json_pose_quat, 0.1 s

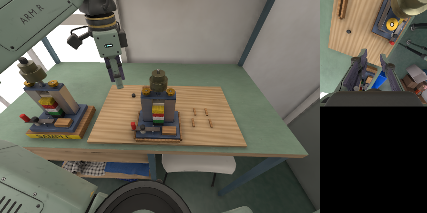R 604 -2 208, 0 -1 -100, -100 -7 0, 32. Base. Head -17 47. Camera 232 -24 454, 65 -20 -73, -30 -95 0
{"arm": {"position": [0.604, -0.002, 0.208], "rotation": [0.002, 0.732, -0.681, 0.002], "gripper": 0.032}, "base": [0.000, 0.000, 0.000], "head": [-0.303, 0.817]}

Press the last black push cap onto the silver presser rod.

{"arm": {"position": [0.640, 0.010, 0.170], "rotation": [-0.001, 0.729, -0.685, 0.001]}}
